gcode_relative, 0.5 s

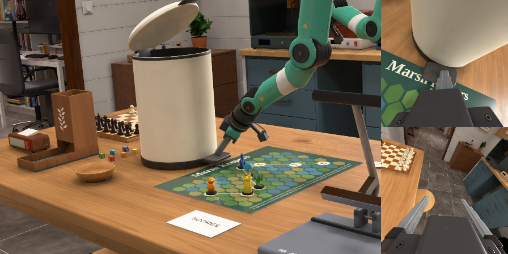R 502 -383 301, 79 -29 -54, -15 -95 29, 80. L 402 194 44, 69 -7 -72, 36 -83 43, 0. Camera -921 1523 562, 72 -66 -23, -69 -72 -7

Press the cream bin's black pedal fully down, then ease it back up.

T2 G91 G1 X0.5 Y0.1 Z-9.2
